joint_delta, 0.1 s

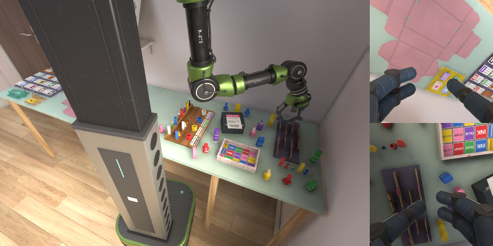R joints 68 -1 102 -19 -73 -144, 215 -612 214, 2 10 -99, 22 97 11, 13, tips 0 -15 145, 12 15 147, -12 15 147. L joints 18 -8 132 -50 -101 -108, 380 429 374, 17 22 -96, -28 94 17, 39, tips 0 29 145, 12 -27 146, -12 -27 146. Torso joints 832. Base. Camera -524 -337 792, 72 18 -67, 24 -97 -1

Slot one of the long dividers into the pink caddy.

R503499501503501497501t500500500i500500500m500500500 L500498504500500500501t500500500i500500500m500500500 B513501519
